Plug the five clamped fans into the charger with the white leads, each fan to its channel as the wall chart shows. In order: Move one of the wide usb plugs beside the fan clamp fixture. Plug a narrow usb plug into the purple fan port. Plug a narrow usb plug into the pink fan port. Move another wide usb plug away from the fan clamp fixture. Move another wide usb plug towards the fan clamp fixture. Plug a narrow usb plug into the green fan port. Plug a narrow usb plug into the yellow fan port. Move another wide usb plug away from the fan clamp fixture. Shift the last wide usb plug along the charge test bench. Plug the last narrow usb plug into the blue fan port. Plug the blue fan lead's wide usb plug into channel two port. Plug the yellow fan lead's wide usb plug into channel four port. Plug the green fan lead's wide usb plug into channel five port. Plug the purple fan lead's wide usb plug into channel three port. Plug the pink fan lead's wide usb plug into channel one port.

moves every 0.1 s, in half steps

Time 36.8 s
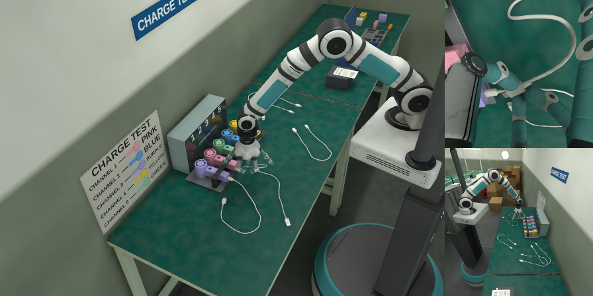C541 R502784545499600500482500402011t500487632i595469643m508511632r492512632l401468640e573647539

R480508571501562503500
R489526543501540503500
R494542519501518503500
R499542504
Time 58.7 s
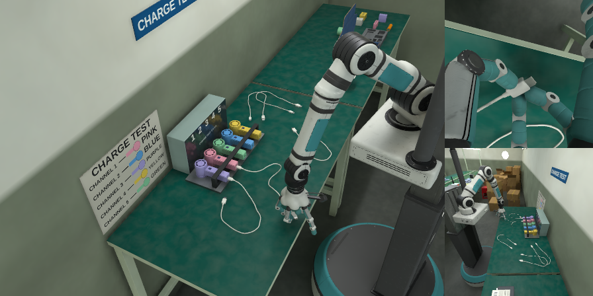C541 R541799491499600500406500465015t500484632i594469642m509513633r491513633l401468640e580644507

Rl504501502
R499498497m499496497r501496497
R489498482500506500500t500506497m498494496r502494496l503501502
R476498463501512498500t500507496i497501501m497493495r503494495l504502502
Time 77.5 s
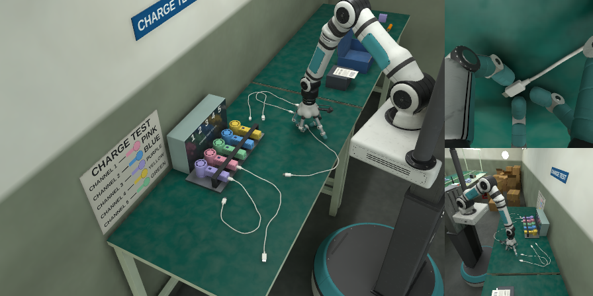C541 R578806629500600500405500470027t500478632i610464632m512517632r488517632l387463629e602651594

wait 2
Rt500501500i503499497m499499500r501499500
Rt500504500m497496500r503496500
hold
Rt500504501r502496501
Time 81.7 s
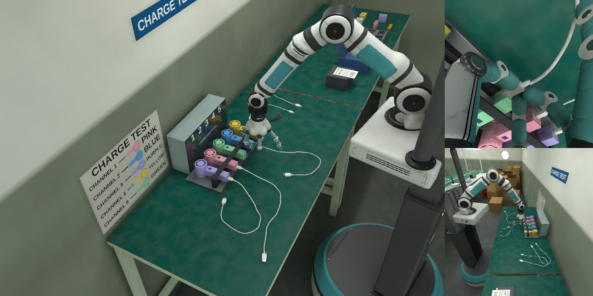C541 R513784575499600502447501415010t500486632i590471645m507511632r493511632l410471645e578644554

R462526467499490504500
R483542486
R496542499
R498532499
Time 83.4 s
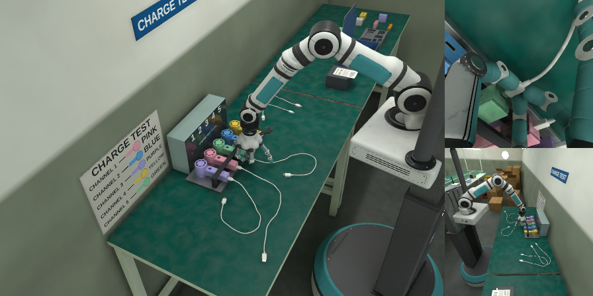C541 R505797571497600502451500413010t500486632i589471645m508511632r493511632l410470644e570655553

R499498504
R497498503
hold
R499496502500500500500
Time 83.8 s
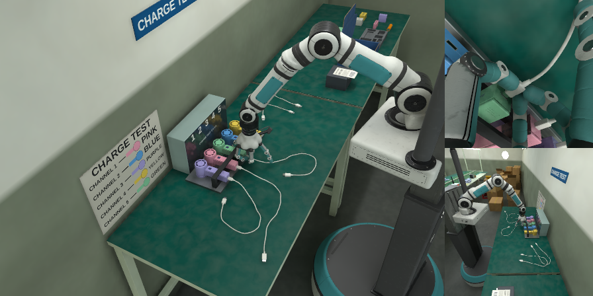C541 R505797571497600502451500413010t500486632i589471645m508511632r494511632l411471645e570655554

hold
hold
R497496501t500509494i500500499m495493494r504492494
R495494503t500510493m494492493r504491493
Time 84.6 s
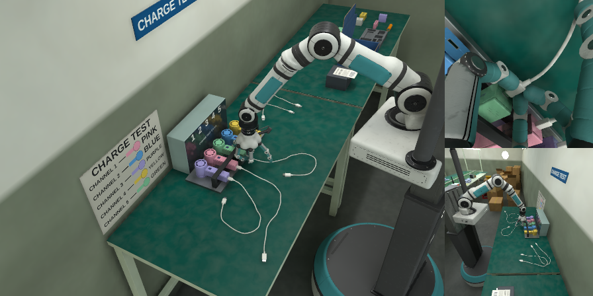C541 R505797572498600501451500413010t500486632i589471645m508510632r494511632l411471645e569656554

hold
hold
R492492504t500512491i500500501m493491492r505490492
hold
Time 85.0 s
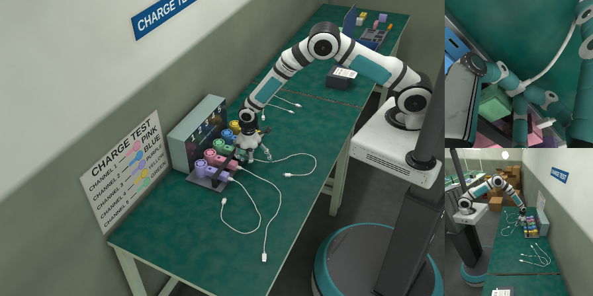C541 R504797572498600501451500413010t500486632i590471645m508510632r495511632l411471645e569656554

R490492505
R490492505
R489490507
hold
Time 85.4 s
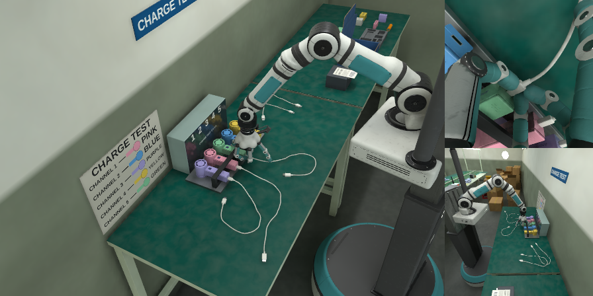C541 R504796572498600501451500413010t500486632i589471645m509510633r495511632l411471645e569656554

R492492506
hold
hold
R492494506
R490494505
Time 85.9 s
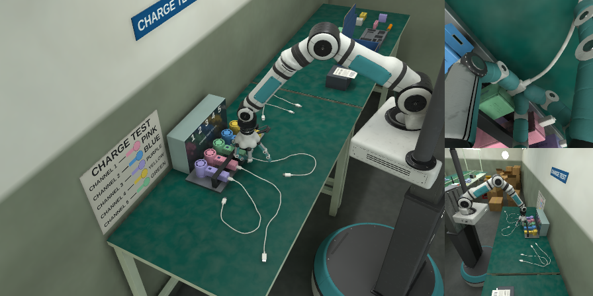C541 R503797572498600501451500413010t500487632i589471645m509510633r496511632l411471645e569656554

R489494507
R487494508
R487494508
R487494508t500513490m490490490r503489492
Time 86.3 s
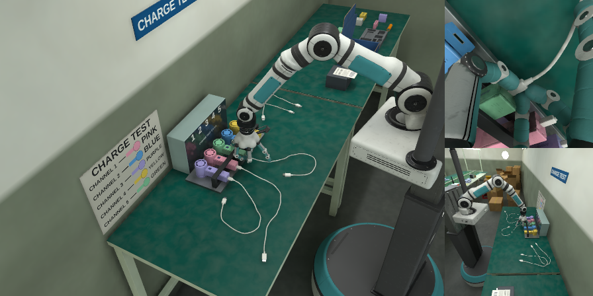C541 R503797572498600501451500413010t500487632i589471645m510511633r497511632l411471645e569657554

R487494508
hold
hold
R492494506
R497496503
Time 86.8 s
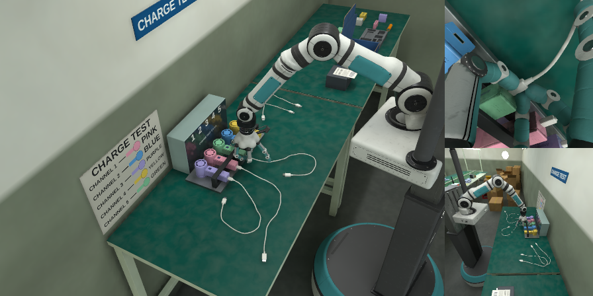C541 R503797572498600501451500413010t500487633i589471645m511511633r497511632l411471645e569657554

R499498502
R502498501i500500499m490490490r504490492
R504498501t500508493i506498496m493494493r501494495l494498497
Rt500499497i513496492m498501497r496501498l487496492
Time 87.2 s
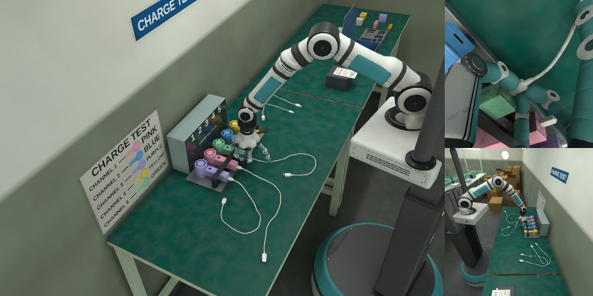C541 R503797572497600502451500413010t500487632i590471645m510511633r497511632l410470644e569656554

R502498501t500493500i518494489m502506499r492506500l482495489
Rt500492501i515495490m503506500r492506501l484495489
Rt500493502i511497491m503506501r491506503l488496491
Rt500497501i507498494m502503501r492504502l493498494
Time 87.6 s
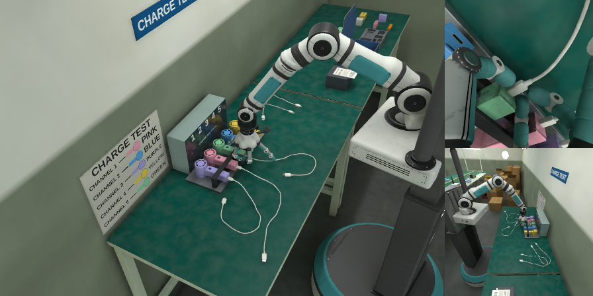C541 R503797572497600502451500413024t500479632i608465633m512516632r492517632l391465632e569656554

Rm500501500r493502502
Rr494500501
Rt500501500r497499500
Rr499498500
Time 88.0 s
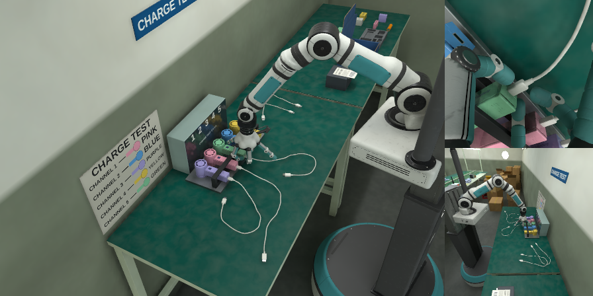C541 R503797572497600502451500413029t500479633i613463629m512518633r484520634l387464629e569656554

hold
Rr501497499
Rr502497499
Rr503496499
R504486501r503496498
R506466500r503496498
R509450505500506500500r503496497
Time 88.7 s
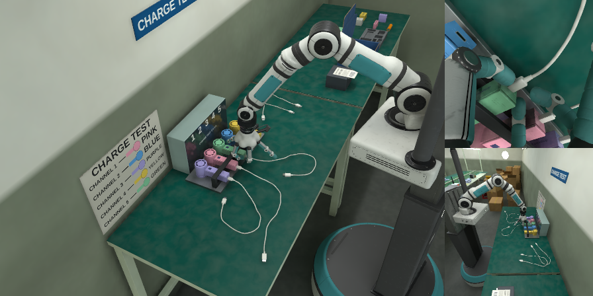C541 R503794572497600502451500413028t500479633i613463629m512518633r486519634l387464629e570654554

R516444516500518500500r503495497
R527452534498538499500
R540468553498562499500r501499499
R550484566497578497500r499501501
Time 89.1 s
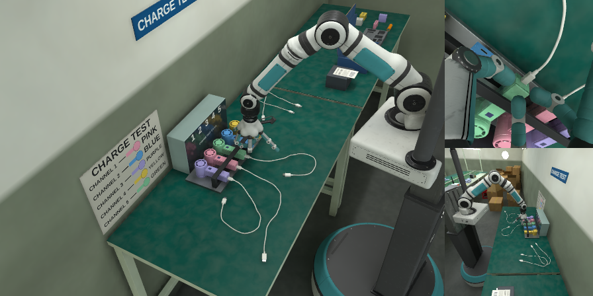C541 R508785579498600502429500429025t500479633i613463629m512518633r489515632l387464629e576647556

R553492571497584497500r499502501
R553496571499584497500
R554496569499584497500
R555496570499584497500
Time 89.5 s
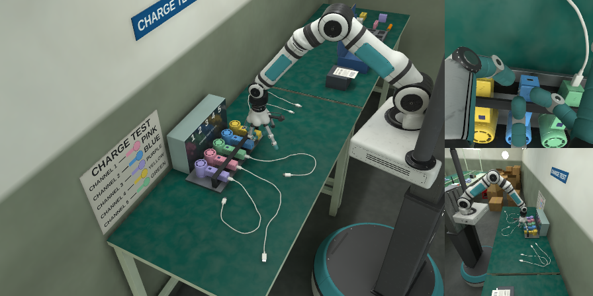C541 R519784594501600500401501484026t500479633i613463629m512518633r488517632l387464629e581645564

R555498572501584498500
R553498571501586498500
R553498571500586500500
R554498569500584500500
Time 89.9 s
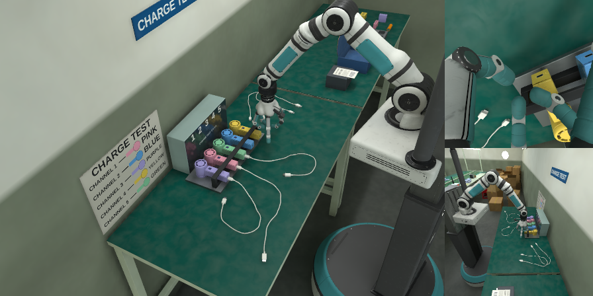C541 R531784609501600499411502546026t500479633i613463629m512518633r488517632l387464629e586644572

R554498569502584501500
R553498571503584499500
R553498571502584501500
R554500569502584501500
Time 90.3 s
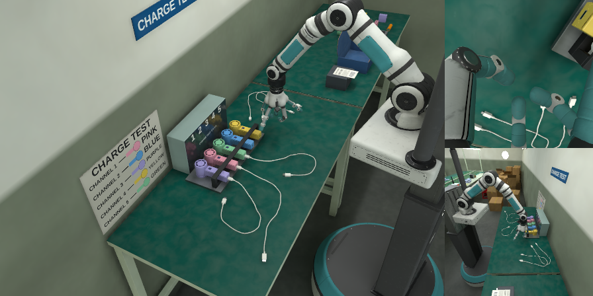C541 R541784624501600499455501589026t500479633i613463629m512518633r488517632l387464629e592645580

R554500569502584501500
R554500569502584501500
R554504569502586501500
R554512569502586501500
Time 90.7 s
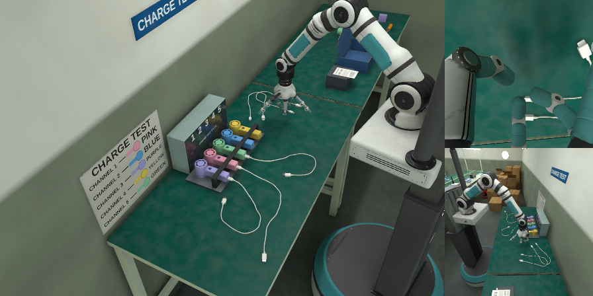C541 R552785639500600500516500599026t500479633i613463629m512518633r488517632l387464629e597646587

R552520569501584503500
R548532561499572502500
R543542556500552500500
R537542547501530498500
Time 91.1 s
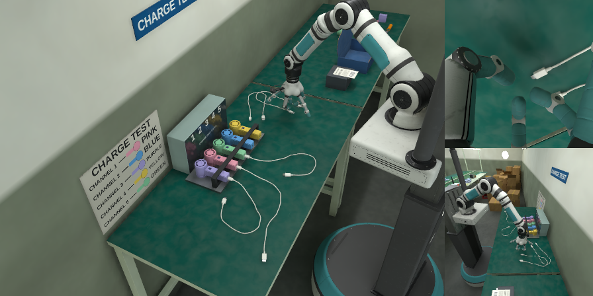C541 R562791653500600499564501577026t500479633i613463629m512518633r488517632l387464629e601653596

R530532537
R518520522502502501500
hold
R502500501
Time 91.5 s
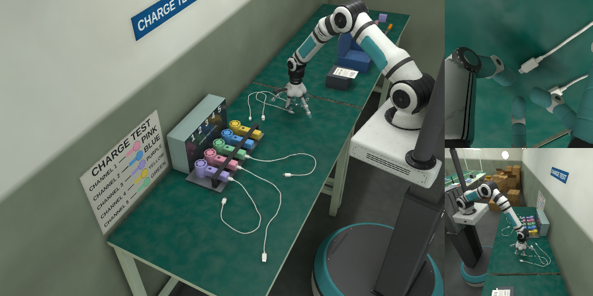C541 R567797658500600500568500573026t500479633i613463629m512518633r488517632l387464629e603658600

hold
R501498498500500500500
R497504503
R491516510
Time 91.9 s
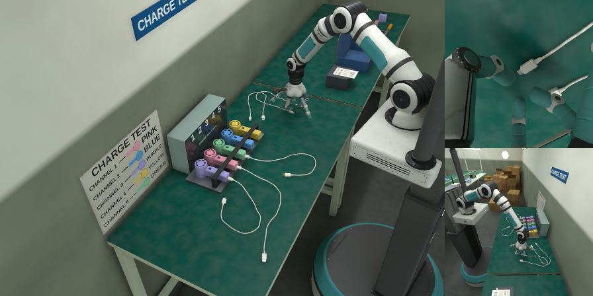C541 R566797659500600500568500574026t500479633i613463629m512518633r488517632l387464629e602658600

R487526515500498500500
R487530515
R490526512
R496520507
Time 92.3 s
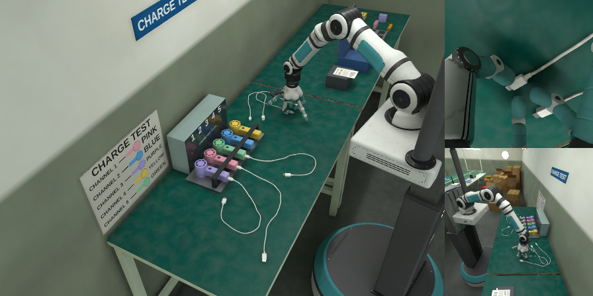C541 R563804662500600500567500574026t500479633i613463629m512518633r488517632l387464629e600665603

R499516502
R502514501
R501510498
R501504498
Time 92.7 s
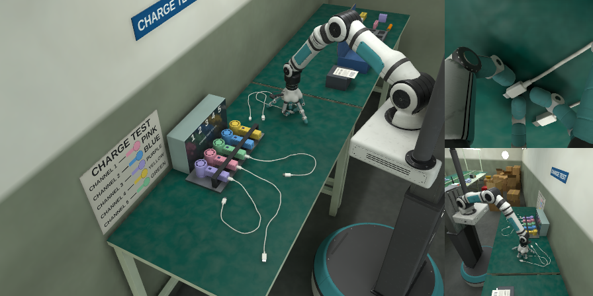C541 R563807662500600500567500574026t500480633i613463629m512518632r488517632l387464629e600668604

hold
Rt500502500m499498500r501499500
Rt500505500m498496500r503496500
hold
Rt500505500m497496500r503496500
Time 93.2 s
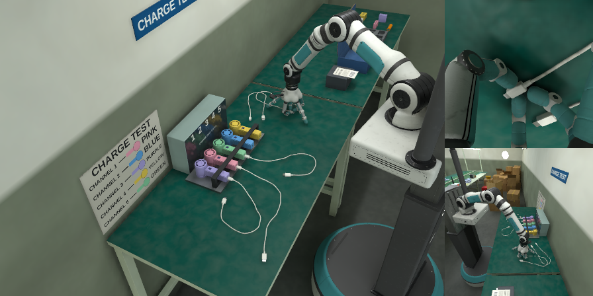C541 R563807662500600500567500574018t500484632i613463629m510514632r490514632l387464629e600668604

Rt500505500m497496500r503496500
Rt500505500m497496500r503496500
Rt500499500m499498500r500501500
Rt500501498i499500501m499499498r501498498l501500501
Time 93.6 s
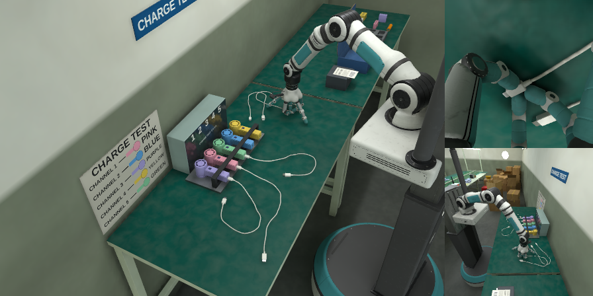C541 R563806662500600500567500574013t500486633i613463629m509512633r491512633l387464629e600668604

Rt500503497i495502505m499498497r502497497l506502505
R503496499i494502505
R503488499i493502506m499498499r501498499l506502505
R502484501i494502505l506502505
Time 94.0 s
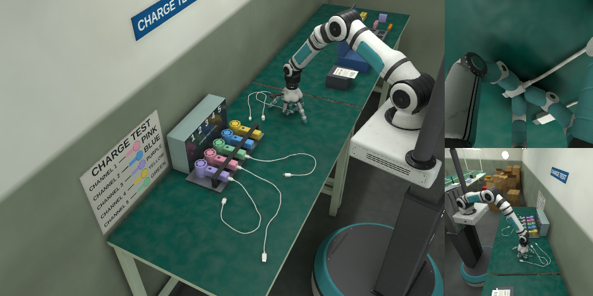C541 R563805662500600500567500574012t500487632i606465635m508512632r492512632l393466634e600668604

R500482500i494502505l506502505
R501480498r501497498l506502504
R503476499i498501501l506502504
R503472499l506502504
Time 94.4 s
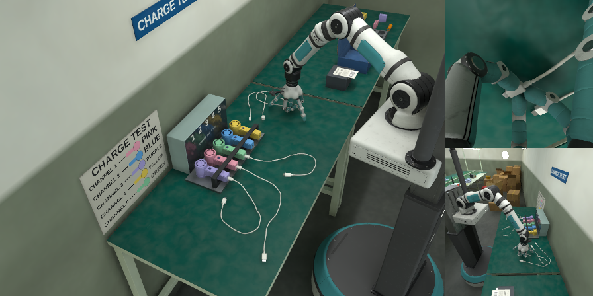C541 R563801662500600500567500574012t500487632i601467639m508512632r492512632l400468640e601665603

R503472499l506502504
R501482498
R500492500
hold
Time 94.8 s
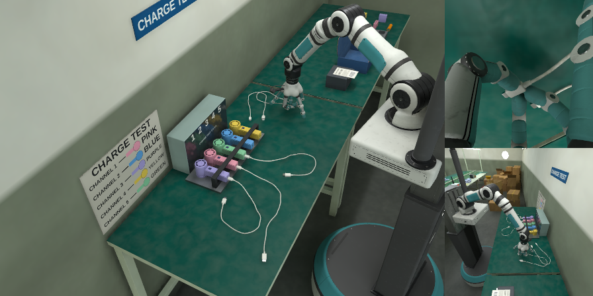C541 R563798662500600500567500574012t500487632i598469641m508512632r492512632l405470643e601662602

hold
R507480492498494499500t500503498m499497498
R513464479496482499500t500506496i504498497m497495496r502495496
R526468452494460498500i503499498m497494496r503494496l501500500
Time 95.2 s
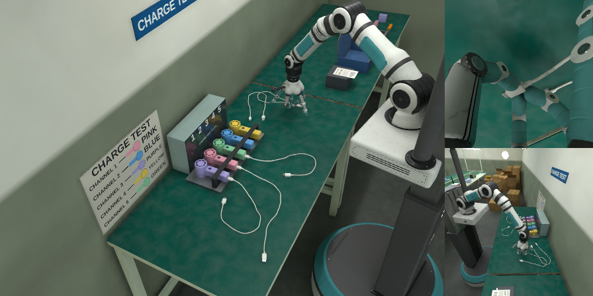C541 R565794659501600498560501580012t500487632i598468641m508512632r492512632l406470643e602659600

R539484424489440494500t500507496l502500501
R548492408487426496500l503501501
R551492405484420497500i501499499l503501501
R552492403482420498500r503494495l503501501
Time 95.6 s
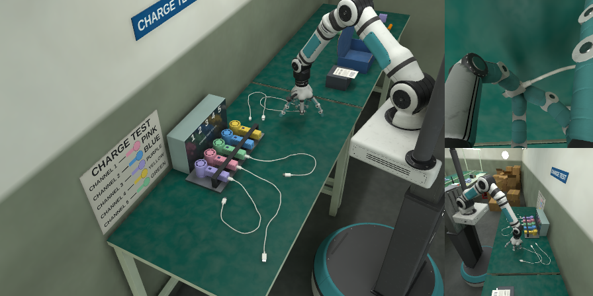C541 R575792640506599490509509599011t500487632i598468641m508512632r492512632l409471644e604649595

R550492402481420500500
R542492408480420502500
R529492415482418505500
R508492427486418506500
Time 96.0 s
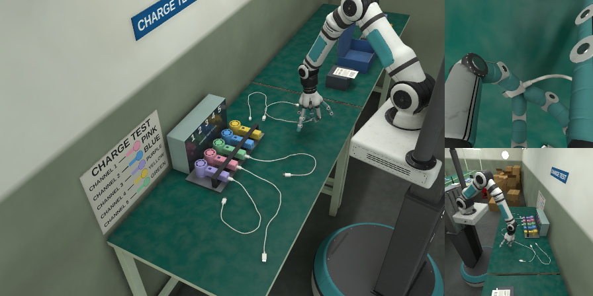C541 R582791620512598483451521585011t500487632i597468642m508512632r492512632l410471644e605642589

R490492440489418509500
R466490454490418512500
R449490463492418512500
R433490473496418513500
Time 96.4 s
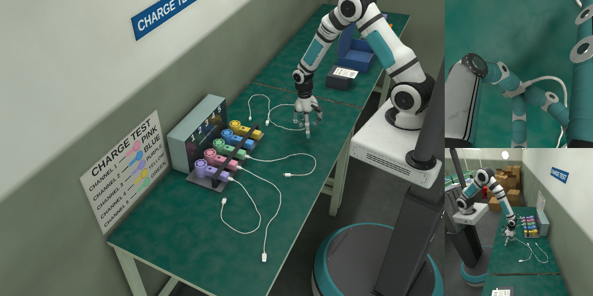C541 R574789611514598485410519540011t500487632i597468642m508512632r492512632l410471644e601640583

R423490480497418516500
R417490484499418516500
R414490486501418515500
R413490483501418515500
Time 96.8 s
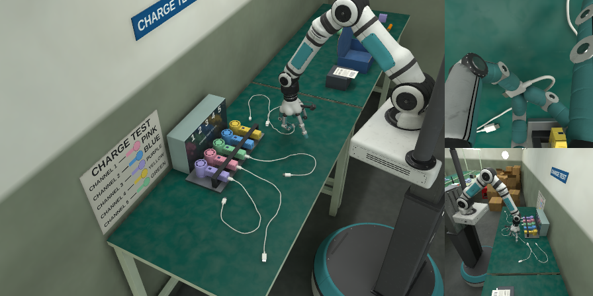C541 R555787608510599492402508481011t500487632i597468642m508512632r492512632l410471644e594640577

R413488483501418515500r502493495l501500501
R412488485502420513500
R412490485504420514500
R419492485504426514500
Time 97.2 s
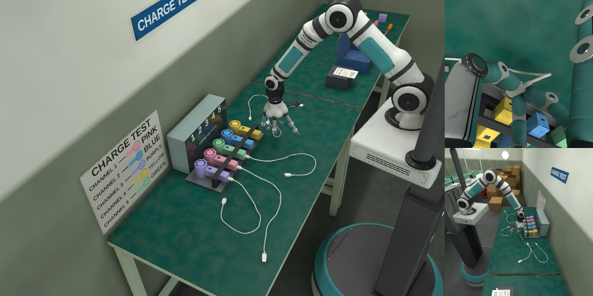C541 R536785605503600498430501429011t500487632i597468642m508512632r492512632l411471645e588642571

R430498488505436512500
R454520492504458508500
R478540497503480503500
R492542499501494503500
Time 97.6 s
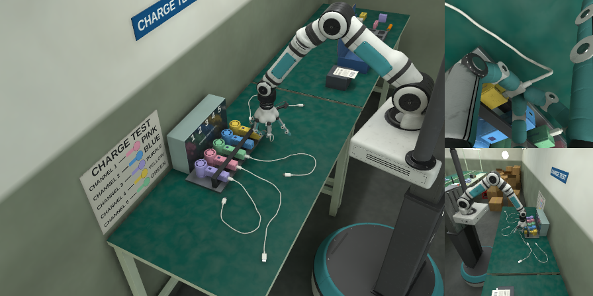C541 R527791603499600501451501413011t500487632i597468642m508512632r492512632l411471645e582647570

R498534499
R502526501
R503520499
R503512499
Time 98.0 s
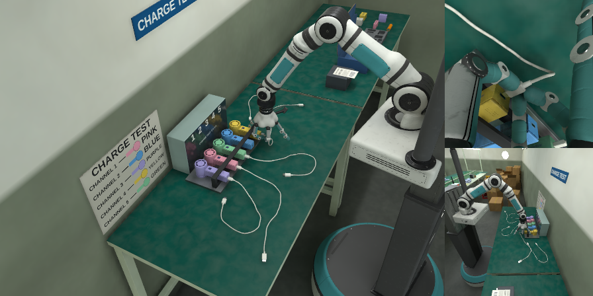C541 R526796603498600501451500413011t500487632i597468642m508512632r492512632l407470644e580651571

R504506499498500499500
hold
R507500498
hold
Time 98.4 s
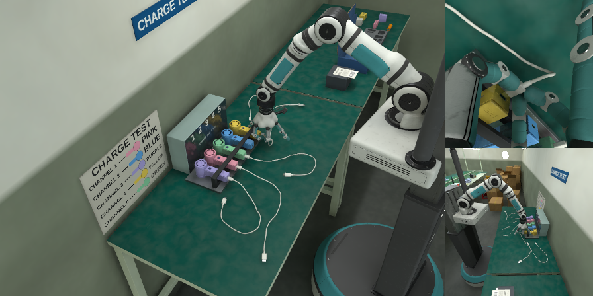C541 R526796604498600501452500413011t500487632i597468642m508512632r492512632l407470644e580652572

hold
hold
hold
hold
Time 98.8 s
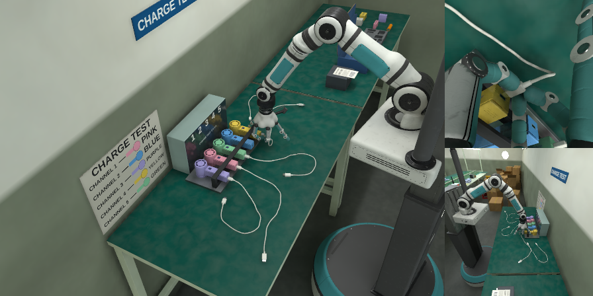C541 R526796603498600501452500413011t500487632i597468642m508512632r492512632l407470644e580652572

Rt500507495m499494497r501492495
R505500497
R501502496
R499502496
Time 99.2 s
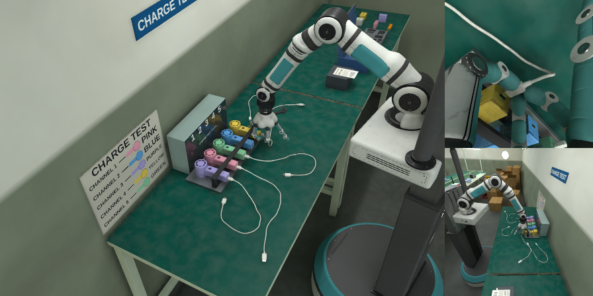C541 R525797603498600501451500413011t500487632i597468642m508512632r492512632l407470644e579652572

R498502499
R499500502
R499500502
R499500502
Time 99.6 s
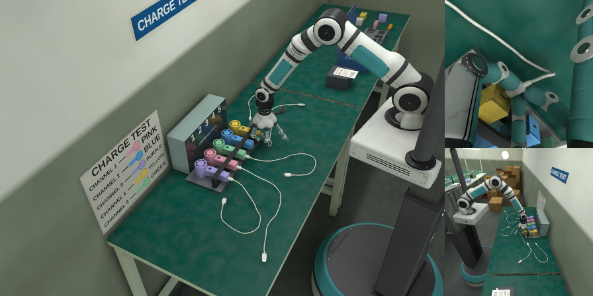C541 R524797603499600501451500413011t500487632i597468642m508512632r492512632l409470644e579653572

R497498501
R497498501
R497498503
hold
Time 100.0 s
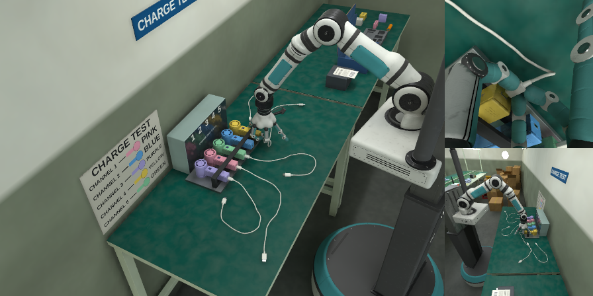C541 R524797603499600500451500413011t500487633i597468642m508511633r492512632l410470645e579653572

hold
hold
hold
hold
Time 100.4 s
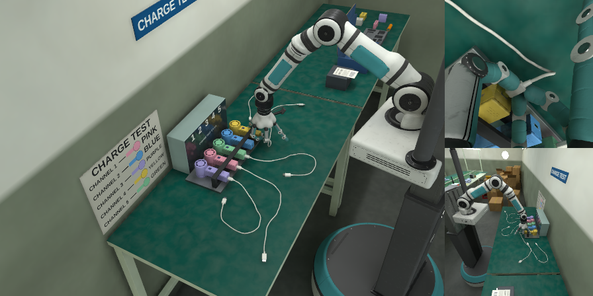C541 R524797603499600500451500413011t500487633i597468642m509511633r492512632l410470645e579653572

hold
hold
hold
hold
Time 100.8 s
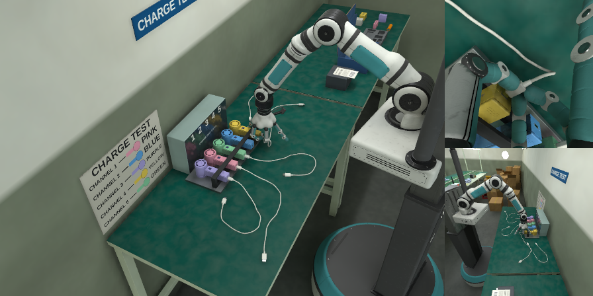C541 R524797603499600500451500413011t500487633i597468642m509511633r492512632l410470645e579653572

hold
hold
hold
R497496503
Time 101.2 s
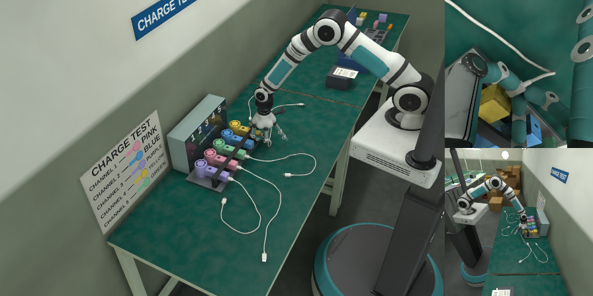C541 R524797603499600500451500413011t500487633i597468642m509511633r492512632l410470645e579653572

R497494503t500509492m496492494r502491494
R496494505t500510492r502490494
R494494505
hold
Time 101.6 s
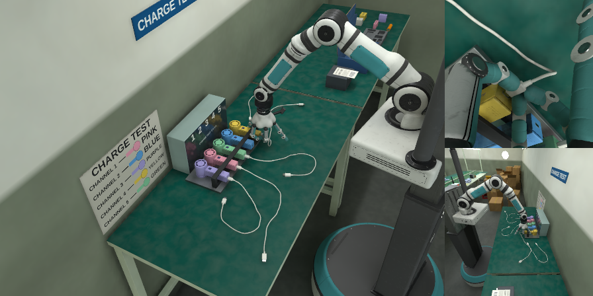C541 R524797604499600500451500413011t500488632i597468642m509511632r493511632l411470645e578654572

hold
hold
hold
hold
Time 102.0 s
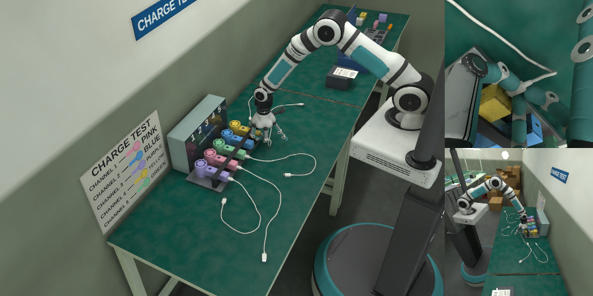C541 R524797604499600500451500413010t500488632i597468642m509511632r493511632l411470645e578654572

R496494505t500511492m495491493r502490493
R494492506t500511491m495491492r502489492
hold
R491492508
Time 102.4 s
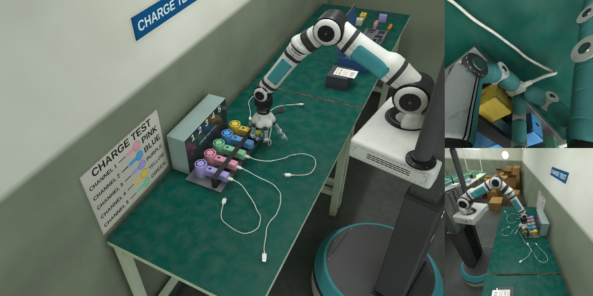C541 R523797604499600500451500413010t500488632i597468642m509511632r493511632l411470645e578654572

R491492510
R489492509
hold
hold
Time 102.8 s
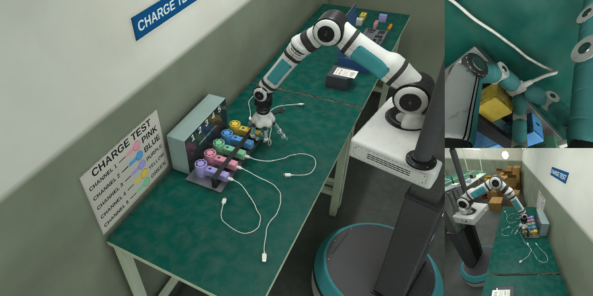C541 R523797604500600500451500413010t500488632i597468642m509511632r493511632l411470645e578654572

R489490509
R486490510
R486490512
R486490512m492491492r505491492
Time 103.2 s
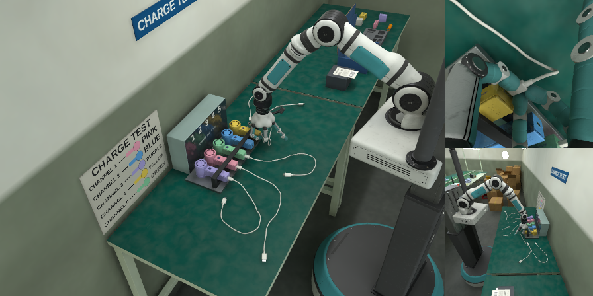C541 R523797604500600499451500413011t500487632i597468642m510511632r494511632l411470645e578654572

hold
hold
hold
hold
